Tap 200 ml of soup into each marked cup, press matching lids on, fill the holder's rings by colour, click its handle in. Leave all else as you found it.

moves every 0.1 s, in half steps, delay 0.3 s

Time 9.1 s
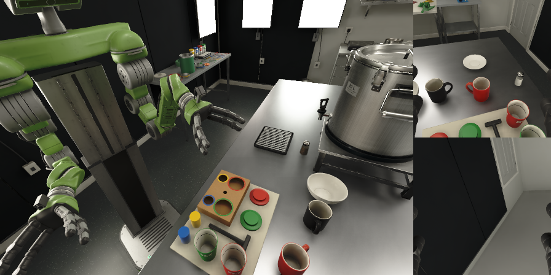C537 R411595287542490410586474543126t518426647i518574647m482574647r482426647e333627395 L506583362565537433428500430126t518574647i518426647m482426647r482574647e432621436

hold
hold
R500494503498500501500
R501482504489500506500
R502460509475500513500
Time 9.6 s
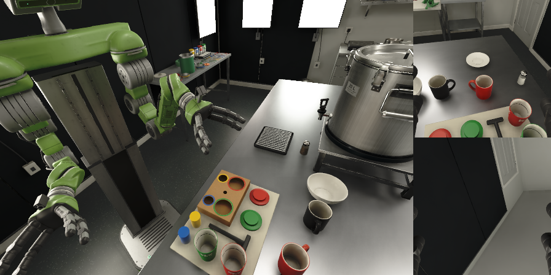C537 R411595287542490410586474543126t518426647i518574647m482574647r482426647e333627395 L506583362565538434429500430126t518574647i518426647m482426647r482574647e432621436

R504438515459500523500
R512418526445500531500e505500496
R521406542433502540500e506500495
R533406558423504550500e507504492
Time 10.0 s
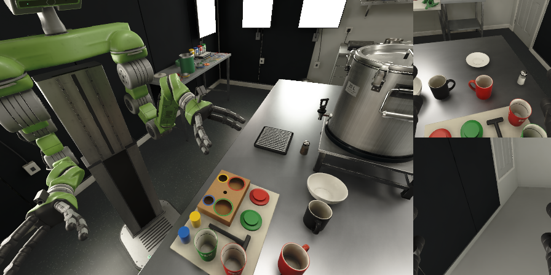C537 R412587289543479412588490546126t518426647i518574647m482574647r482426647e334628395 L506583362565538434429500430126t518574647i518426647m482426647r482574647e432621436

R548414574412504560500e510506493
R560432588404506569500e511504492
R571460592403508577500e510504493
R578498589403510584500e511504492
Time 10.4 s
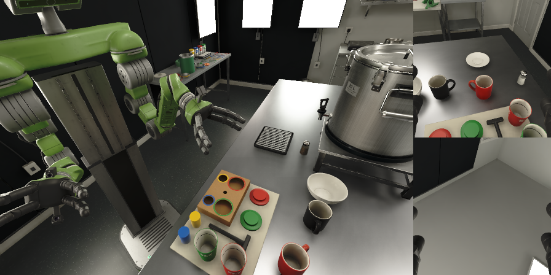C537 R419567301555452431582546533126t518426647i518574647m482574647r482426647e335628393 L506583362565538434429500430126t518574647i518426647m482426647r482574647e432621436

R576538573405512593500e511506492
R564568550409514595500e511506492
R545592521415518598500e511504492
R522606493425522598500e511504492
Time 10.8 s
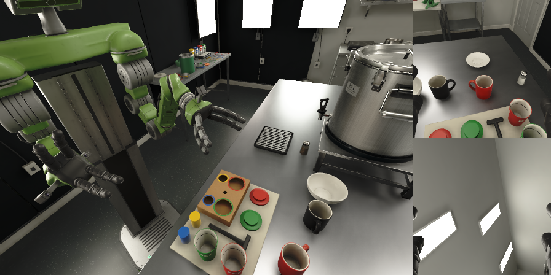C537 R436565320581457461536590475126t518426647i518574647m482574647r482426647e336628392 L506583362565538434429500430126t518574647i518426647m482426647r482574647e432621436

R496608468436524595500e510504490
R471598451446524588500e511502492
R453584443455524581500e510500493
R442566446465524571500e507500492
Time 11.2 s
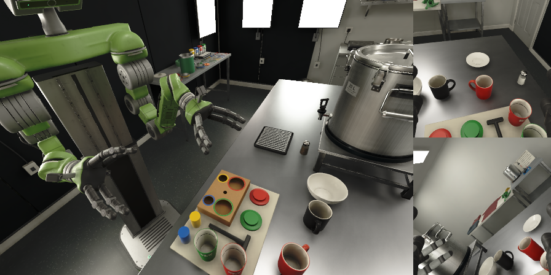C537 R442588319592500460469562428126t518426647i518574647m482574647r482426647e338629390 L506583362565538434429500430126t518574647i518426647m482426647r482574647e432621436

R441548454473524557500e505500494
R448532464481520544500e505504494 Le502498499
R461520477488514531500e504500495
R477510489495508516500e500498497
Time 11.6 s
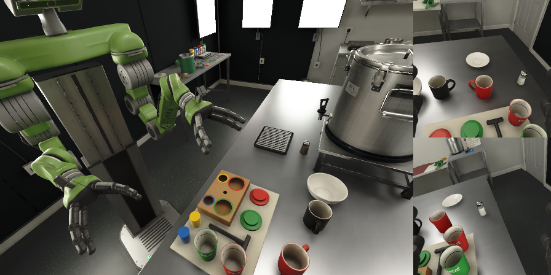C537 R431605307575531441435514426126t518426647i518574647m482574647r482426647e339630389 L506583362565538434429500430126t518574647i518426647m482426647r482574647e433621436

R490502497e502498499
Re502500499
R501498502500500500500
hold
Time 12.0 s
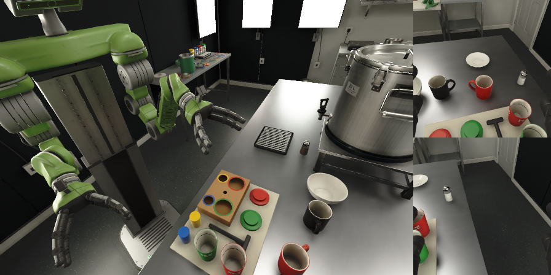C537 R425608303565537434429500430126t518426647i518574647m482574647r482426647e340630388 L506583362565538434429500430126t518574647i518426647m482426647r482574647e432621436

hold
B500504500
B500510501
B500516501
